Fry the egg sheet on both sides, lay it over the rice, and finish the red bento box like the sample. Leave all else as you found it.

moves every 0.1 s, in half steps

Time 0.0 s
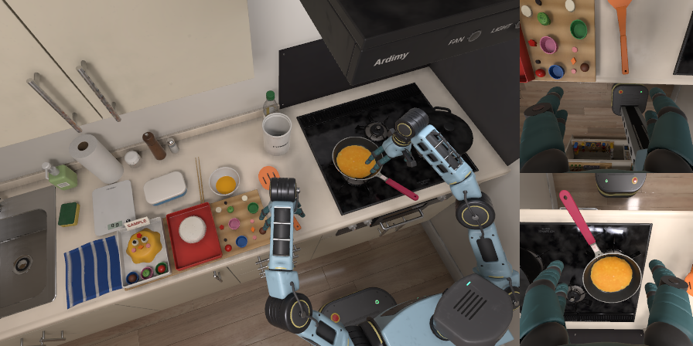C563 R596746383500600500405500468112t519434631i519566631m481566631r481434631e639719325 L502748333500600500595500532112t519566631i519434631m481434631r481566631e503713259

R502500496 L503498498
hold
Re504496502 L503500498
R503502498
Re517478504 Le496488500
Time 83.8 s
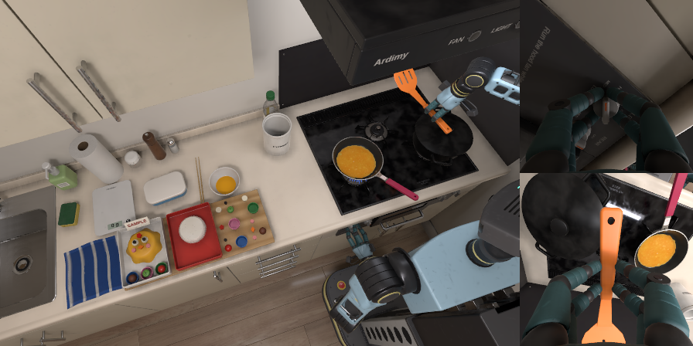C563 R639730421491599513417500444015t519487630i519518631m481515631r481486631e703681365 L580834347470501595438424481003t519508629i519489630m481483631r481516631e553781260

Li505524486m505526487r505478490
Li505524486m505526487r505478490
Li505524486m505526487r505478490
Li505524486m505526487r505478490
Li505524486m505526487r505478490
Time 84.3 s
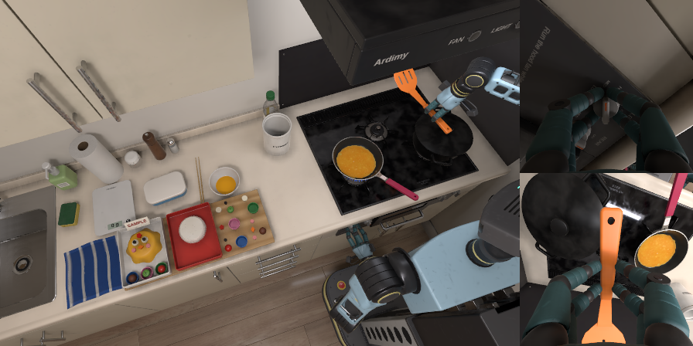C563 R639730421491599513417500444015t519487630i519518631m481515631r481486631e703681365 L580834347470501595438424481003t519508629i519489630m481483631r481516631e553781260

Li505524486m505526487r505478490
Li505524486m505526487r505478490
Li505524486m505526487r505478490
Li505524486m505526487r505478490
Li505524486m505526487r505478490
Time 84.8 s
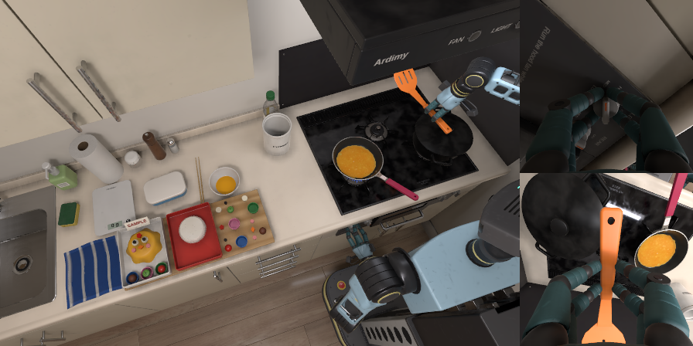C563 R639730421491599513417500444015t519487630i519518631m481515631r481486631e703681365 L580834347470501595438424481003t519508629i519489630m481483631r481516631e553781260

Li505524486m505526487r505478490
Li505524486m505526487r505478490
Li505524486m505526487r505478490
Li505524486m505526487r505478490
Li505524486m505526487r505478490
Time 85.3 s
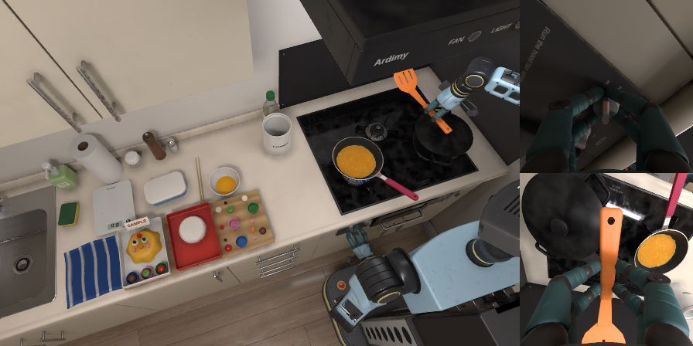C563 R639730421491599513417500444015t519487630i519518631m481515631r481486631e703681365 L580834347470501595438424481003t519508629i519489630m481483631r481516631e553781260

Li505524486m505526487r505478490
Li505524486m505526487r505478490
Li505524486m505526487r505478490
Li505524486m505526487r505478490
Li505524486m505526487r505478490
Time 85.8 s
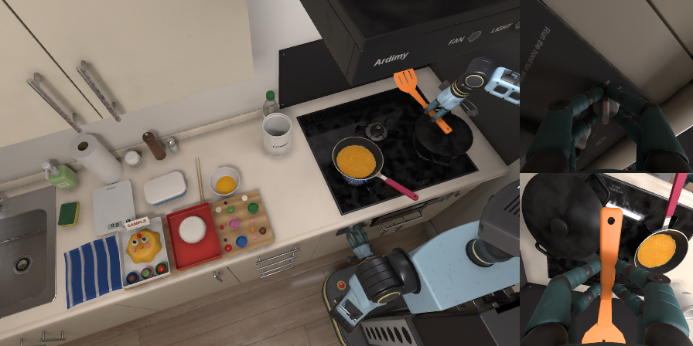C563 R639730421491599513417500444015t519487630i519518631m481515631r481486631e703681365 L580834347470501595438424481003t519508629i519489630m481483631r481516631e553781260

Li505524486m505526487r505478490
Li505524486m505526487r505478490
Li505524486m505526487r505478490
Li505524486m505526487r505478490
Li505524486m505526487r505478490
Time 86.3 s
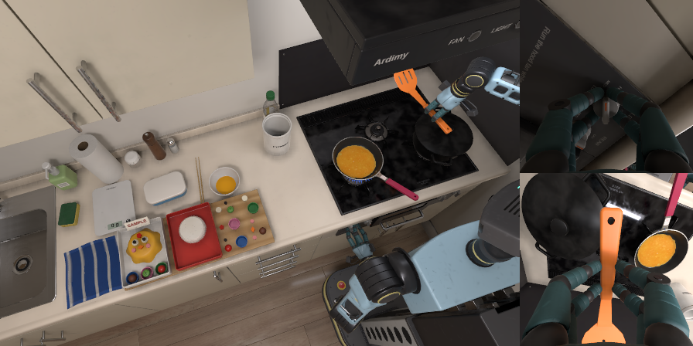C563 R639730421491599513417500444015t519487630i519518631m481515631r481486631e703681365 L580834347470501595438424481003t519508629i519489630m481483631r481516631e553781260

Li505524486m505526487r505478490
Li505524486m505526486r506478489
Li505524486m505526486r506478489
Li505524486m505526487r506478490
Li505524486m505526487r506478490
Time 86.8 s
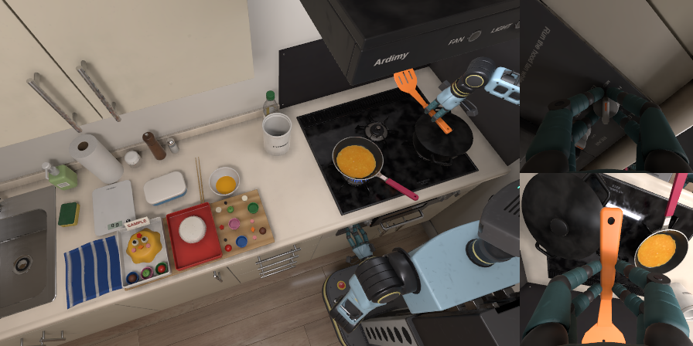C563 R639730421491599513417500444015t519487630i519518631m481515631r481486631e703681365 L580834347470501595438424481003t519508629i519489630m481483631r481516631e553781260

Li505524486m505526487r506478490
Li505524486m505526487r506478490
Li505524486m505526486r506478489
Li505523486m505526486r506478489
Li505523486m505526487r506478490
